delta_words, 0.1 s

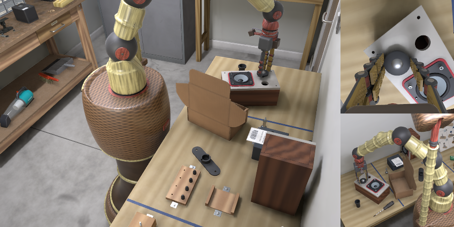R 379 798 1177, 0 100 -1, -60 -1 -80, 52. Base. Camera 935, -5 66 75, 100 7 0

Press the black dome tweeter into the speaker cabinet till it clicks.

R left 1 down 1 tipaway 0 close 9 B500500500
